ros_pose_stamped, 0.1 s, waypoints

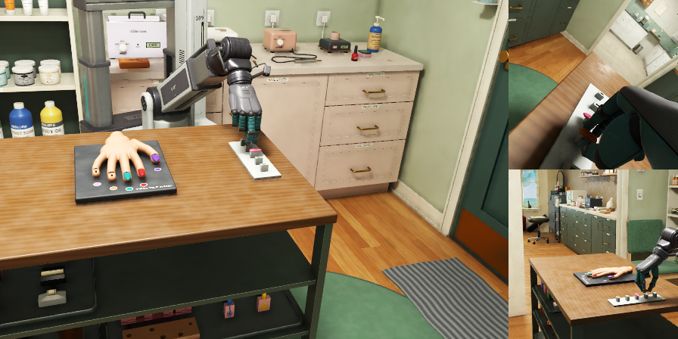R 645 -99 48, 1 0 -100, 93 -36 1, 10, tips 15 36 122, 23 61 122, 6 61 123, -8 29 71, -16 30 61. Camera 1547 -851 524, -68 59 -44, 63 78 6
pose: {position: {x: 0.6454, y: -0.0995, z: 0.0477}, orientation: {x: 0.826, y: 0.564, z: 0.005, w: 0.001}}
gripper: {position: 0.0100}
thumb: {thumb_x: 0.0153, thumb_y: 0.0356, thumb_z: 0.1216}
index: {index_x: 0.0231, index_y: 0.0606, index_z: 0.1224}
middle: {middle_x: 0.0057, middle_y: 0.0605, middle_z: 0.1229}
ring: {ring_x: -0.0080, ring_y: 0.0289, ring_z: 0.0710}
little: {little_x: -0.0162, little_y: 0.0299, little_z: 0.0615}

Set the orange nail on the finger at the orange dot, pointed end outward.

pose: {position: {x: 0.6464, y: -0.0994, z: 0.0539}, orientation: {x: 0.828, y: 0.561, z: 0.004, w: 0.000}}
gripper: {position: 0.0000}
thumb: {thumb_x: 0.0161, thumb_y: 0.0444, thumb_z: 0.1181}
index: {index_x: 0.0225, index_y: 0.0567, index_z: 0.1215}
middle: {middle_x: 0.0056, middle_y: 0.0557, middle_z: 0.1209}
ring: {ring_x: -0.0080, ring_y: 0.0279, ring_z: 0.0670}
little: {little_x: -0.0154, little_y: 0.0296, little_z: 0.0600}
